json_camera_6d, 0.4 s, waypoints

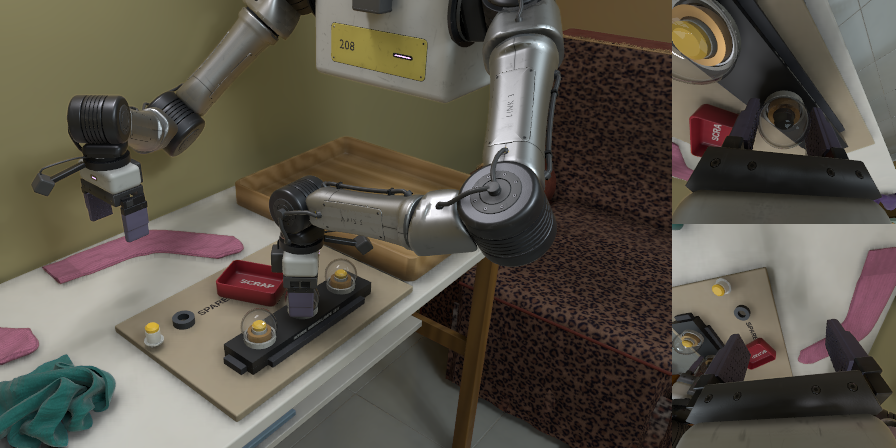R -355 -5 1041, -1 88 48, -76 -32 57, 94. L -55 121 1056, -1 88 48, -2 48 -88, 56. Base. Camera 683, 1 -88 -48
{"right": {"position": [-0.355, -0.005, 1.041], "rotation": [-0.652, 0.360, -0.667, -0.758, -0.321, 0.568], "gripper": 0.094}, "left": {"position": [-0.055, 0.121, 1.056], "rotation": [1.000, 0.016, -0.009, -0.015, 0.482, -0.876], "gripper": 0.056}, "base": [0.000, 0.000, 0.000]}

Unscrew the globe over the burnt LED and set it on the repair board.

{"right": {"position": [-0.355, -0.005, 1.041], "rotation": [-0.652, 0.360, -0.667, -0.758, -0.321, 0.568], "gripper": 0.094}, "left": {"position": [-0.055, 0.121, 1.057], "rotation": [0.998, 0.041, -0.053, -0.066, 0.481, -0.874], "gripper": 0.052}, "base": [0.000, 0.000, 0.000]}
